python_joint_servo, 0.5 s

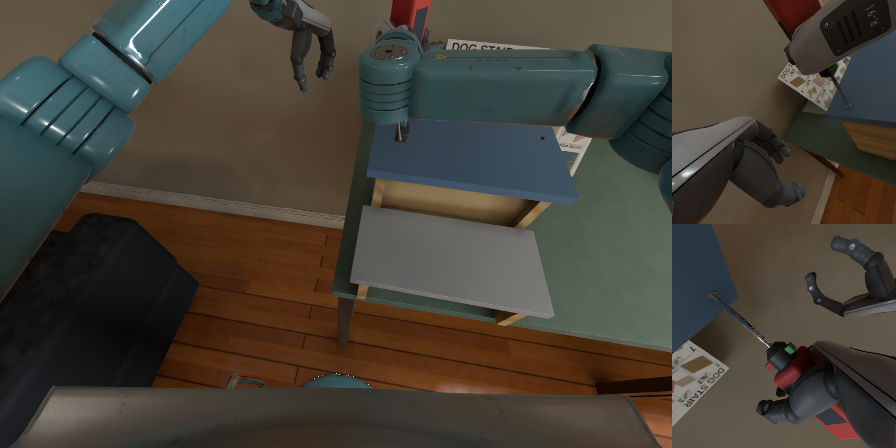R joints 97 20 -96 97 4 -91 7, 642 -140 1173, 62 -78 -5, 78 62 -3, 1, tips 25 21 126, 20 41 105, 5 34 94. L joints 89 11 -58 58 64 -74 2, 651 51 1097, 0 0 -100, -80 61 0, 40, tips 15 -19 124, 21 -74 125, 4 -75 125. Torso joints 328. Base. Camera 130 1 1372, 56 1 -83, 2 -100 0
right.servo_j([1.699, 0.348, -1.681, 1.695, 0.066, -1.593, 0.116])
right.gripper.move(0.001)
right.move_thumb(0.025, 0.021, 0.126)
right.move_index(0.020, 0.041, 0.105)
right.move_middle(0.005, 0.034, 0.094)
left.servo_j([1.548, 0.197, -1.013, 1.007, 1.125, -1.290, 0.043])
left.gripper.move(0.040)
left.move_thumb(0.015, -0.019, 0.124)
left.move_index(0.021, -0.074, 0.125)
left.move_middle(0.004, -0.075, 0.125)
torso.move(0.328)
base.move(0.000, 0.000, 0.000)

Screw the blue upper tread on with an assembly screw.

right.servo_j([1.674, 0.316, -1.708, 1.653, 0.050, -1.623, 0.127])
right.gripper.move(0.000)
right.move_thumb(0.024, 0.029, 0.125)
right.move_index(0.019, 0.031, 0.098)
right.move_middle(0.005, 0.027, 0.077)
left.servo_j([1.551, 0.190, -1.012, 0.989, 1.127, -1.287, 0.033])
torso.move(0.327)
